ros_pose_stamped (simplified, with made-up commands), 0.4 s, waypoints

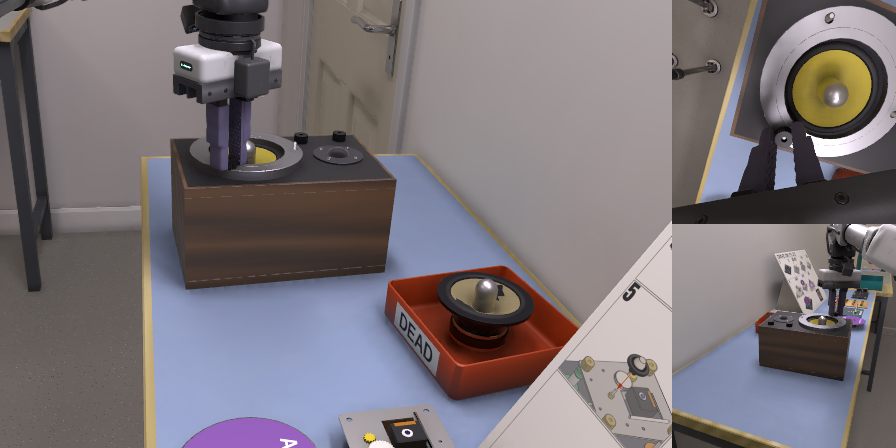R 589 -93 153, 0 0 -100, 95 32 0, 16. Base. Camera 303 -763 433, 49 75 -44, 86 -51 8
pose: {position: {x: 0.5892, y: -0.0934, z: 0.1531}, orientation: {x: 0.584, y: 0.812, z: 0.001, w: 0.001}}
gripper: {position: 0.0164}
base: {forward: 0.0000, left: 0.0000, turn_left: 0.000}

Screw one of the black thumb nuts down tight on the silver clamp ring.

pose: {position: {x: 0.5883, y: -0.0952, z: 0.1541}, orientation: {x: 0.895, y: 0.446, z: 0.002, w: 0.001}}
gripper: {position: 0.0093}
